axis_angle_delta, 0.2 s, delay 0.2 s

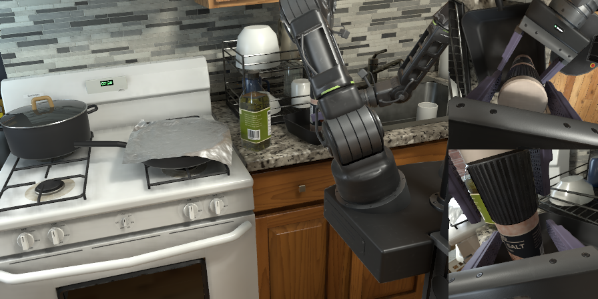R 537 67 92, 44 85 -30, 89 -46 0, 86. L 530 58 166, 0 1 -100, -99 13 0, 80. Camera -724 637 581, 90 -18 -41, -23 -97 -7

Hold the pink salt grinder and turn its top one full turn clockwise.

right position: 0.0 0.0 0.0; gripper: 4.6
left position: -0.1 0.0 -0.1; rotation: -0.01 0.00 1.00 46.3
